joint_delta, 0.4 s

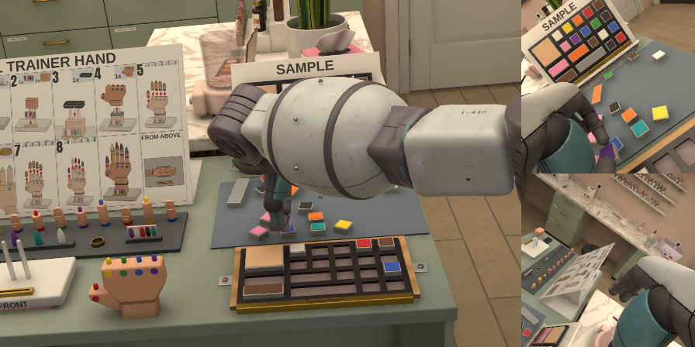R joints 119 54 -54 113 -103 105 -129, 647 -249 466, 0 0 -100, 100 0 0, 119, tips 21 -14 152, 30 130 154, 6 130 155. L joints 102 42 -89 89 112 -61 -60, 720 94 6, 0 0 -100, 13 99 0, 8, tips 24 -37 134, 26 -76 136, 9 -55 83. Torso joints 471. Camera 718 1156 628, 2 -89 -45, -100 2 -10

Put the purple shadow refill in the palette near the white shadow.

R499500499500499499499500 L485602494588485540538492t500497499i500503499m500500500
